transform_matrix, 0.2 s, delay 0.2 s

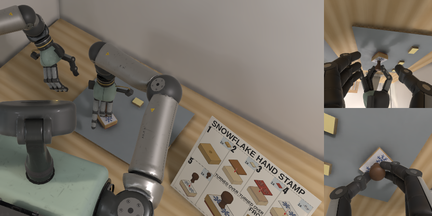R 565 34 86, 0 0 -100, -98 -20 0, 23, tips 0 -22 144, 23 13 144, 0 18 146, -23 84 143. L 589 185 145, -10 -56 -82, 98 -19 1, 68, tips 0 44 145, 23 -42 147, 0 -42 146, -23 -42 147. Base. Camera -543 -383 1603, 61 12 -78, 32 -94 10
right matrix: 0.203 -0.979 -0.004 0.565 -0.979 -0.203 0.001 0.034 -0.001 0.004 -1.000 0.086; gripper: 0.023; thumb: 0.000 -0.022 0.144; index: 0.023 0.013 0.144; middle: 0.000 0.018 0.146; ring: -0.023 0.084 0.143
left matrix: 0.162 0.981 -0.104 0.589 0.808 -0.193 -0.557 0.185 -0.567 0.006 -0.824 0.145; gripper: 0.068; thumb: 0.000 0.044 0.145; index: 0.023 -0.042 0.147; middle: 0.000 -0.042 0.146; ring: -0.023 -0.042 0.147
base: 0.000 0.000 0.000

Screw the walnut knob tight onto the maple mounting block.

right matrix: -0.690 -0.724 -0.003 0.571 -0.724 0.690 0.001 0.032 0.002 0.003 -1.000 0.083; gripper: 0.008; thumb: 0.000 -0.008 0.139; index: 0.023 0.009 0.143; middle: 0.000 0.006 0.142; ring: -0.023 0.089 0.139
left matrix: 0.162 0.981 -0.105 0.589 0.808 -0.193 -0.557 0.185 -0.567 0.006 -0.824 0.144; index: 0.023 -0.042 0.146; ring: -0.023 -0.042 0.146
